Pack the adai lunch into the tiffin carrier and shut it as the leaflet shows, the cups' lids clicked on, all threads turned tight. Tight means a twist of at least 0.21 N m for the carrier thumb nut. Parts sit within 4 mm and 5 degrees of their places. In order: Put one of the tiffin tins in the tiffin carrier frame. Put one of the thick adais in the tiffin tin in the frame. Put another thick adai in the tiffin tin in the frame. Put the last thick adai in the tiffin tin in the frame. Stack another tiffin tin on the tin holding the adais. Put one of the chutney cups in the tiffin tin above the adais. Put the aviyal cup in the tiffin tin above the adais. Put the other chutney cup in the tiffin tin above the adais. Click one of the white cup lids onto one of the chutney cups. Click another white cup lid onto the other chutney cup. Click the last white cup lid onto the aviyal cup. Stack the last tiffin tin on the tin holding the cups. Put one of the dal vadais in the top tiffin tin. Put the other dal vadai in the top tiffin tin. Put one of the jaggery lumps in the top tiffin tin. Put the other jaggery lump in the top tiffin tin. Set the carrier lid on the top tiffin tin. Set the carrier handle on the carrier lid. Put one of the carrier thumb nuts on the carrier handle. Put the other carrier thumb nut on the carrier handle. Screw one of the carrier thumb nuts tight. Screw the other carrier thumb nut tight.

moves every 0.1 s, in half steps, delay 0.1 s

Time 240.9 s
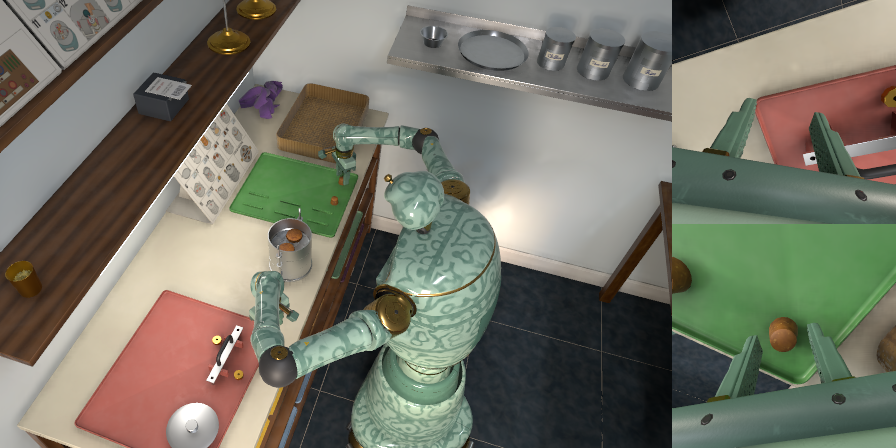C549 R522882645500600500456500590046e591815625 L466865469500600500427500432054e478792400

R501512498
hold
hold
R503500500500500500479
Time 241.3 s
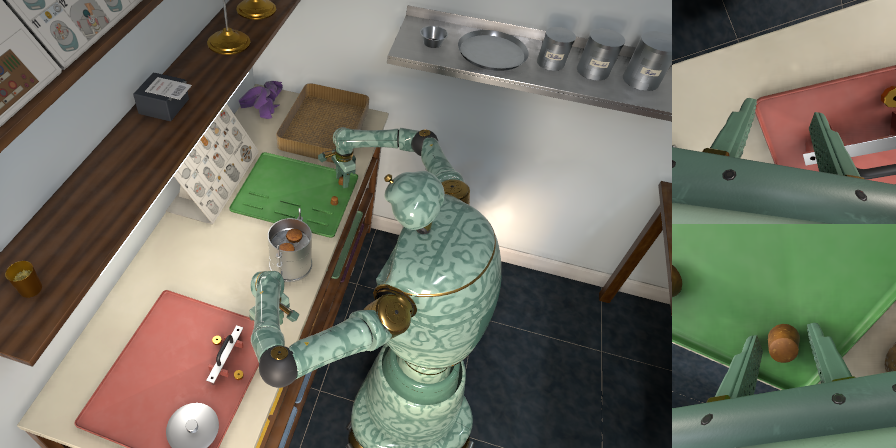C549 R522884644500600500456500590046e590816625 L466865469500600500427500432054e478792400

hold
hold
R500498500
R498494499
R494466492500504500495
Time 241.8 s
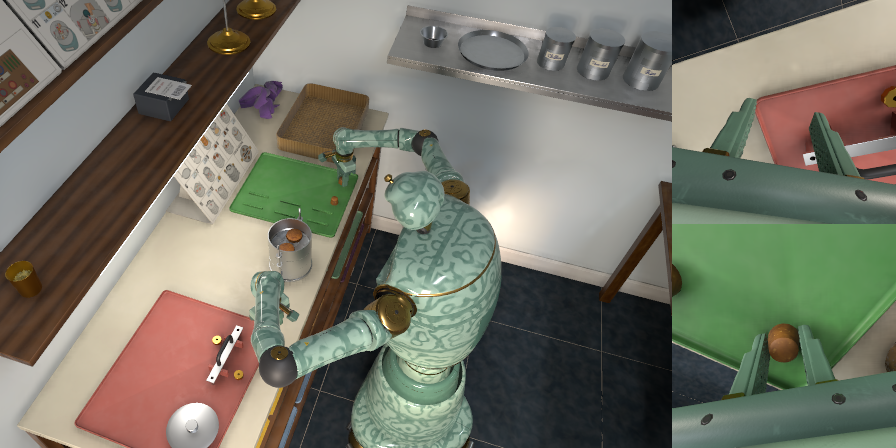C549 R522884645500600500456500590030e590816625 L466865469500600500427500432054e478792400

R485438480500508500500
R468432461500514500500
R450446438500518500500
R439456426498520499500
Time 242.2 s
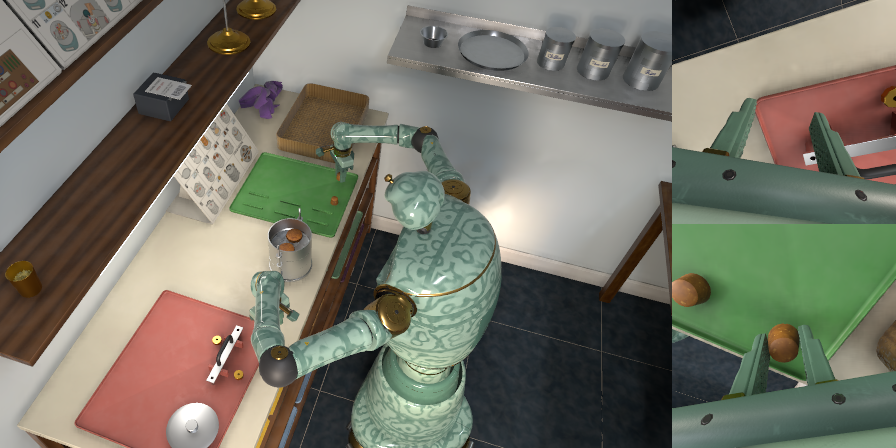C549 R519874640499600500462500592029e589812625 L466865469500600500427500432054e478792400

R436462424498520499500
R436462424500520500500
R437462422500520500500e437470479
R438462421500520500500
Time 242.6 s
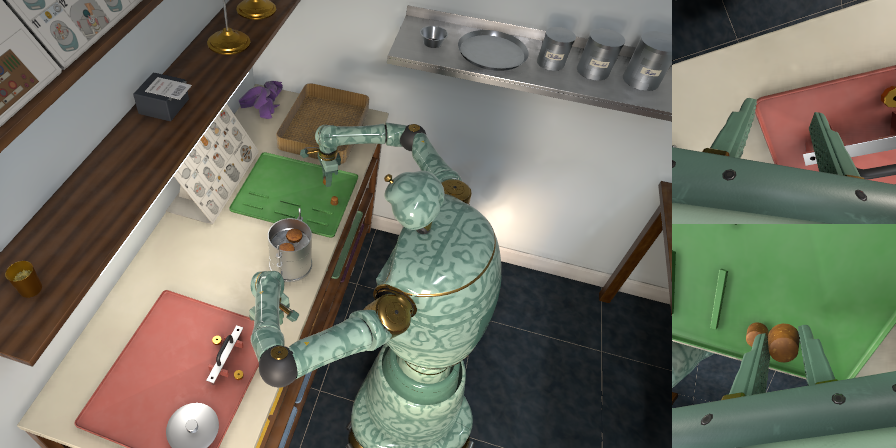C549 R504865623500600500478500597029e574806621 L466865469500600500427500432054e478792400

R440462419500518500500
R442462419500518500500
R446462417500520500500
R449462414499520502500
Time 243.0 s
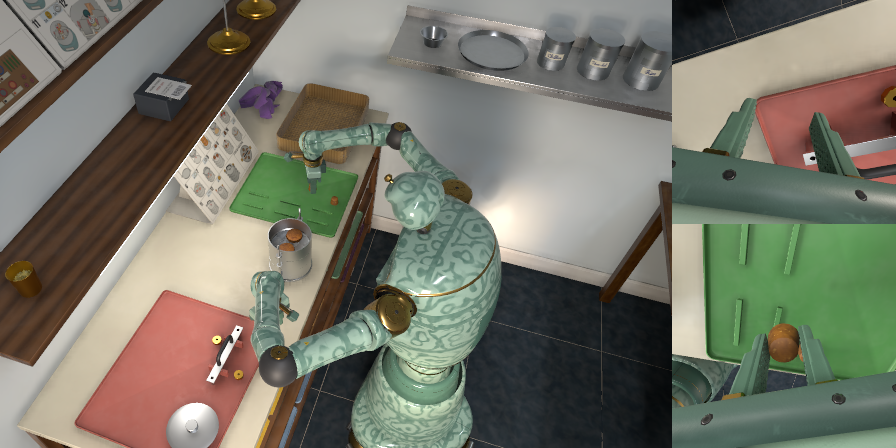C549 R492858608500600501490499599029e564801616 L466865469500600500427500432054e478792400

R453462412499520502500
R456462412500520500500
R460462410500520500500
R462462407500520500500
